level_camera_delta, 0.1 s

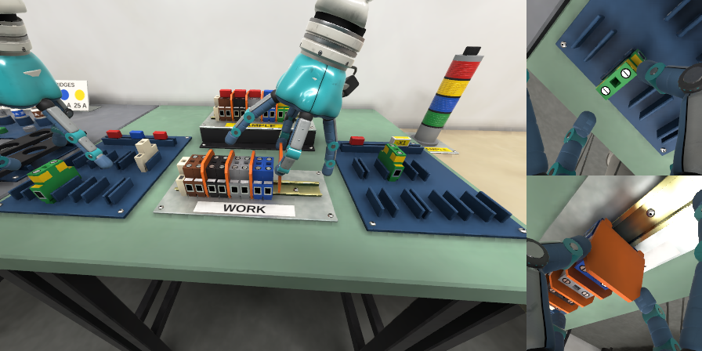R 27 142 247, -31 95 4, -8 1 -100, 51, tips 0 -32 123, 75 0 122, 0 32 123, -76 0 122. L -318 128 239, -30 95 1, 7 1 100, 50, tips 0 32 123, 92 0 112, 0 -32 123, -93 0 111. Base. Head 7 36. Camera 208, 0 59 81, 100 0 0

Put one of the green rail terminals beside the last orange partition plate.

R500500501500500499485t500524490i500500500m500464481r500500500 L496502500500500500500i503500497m500500500r497500497 B500500500
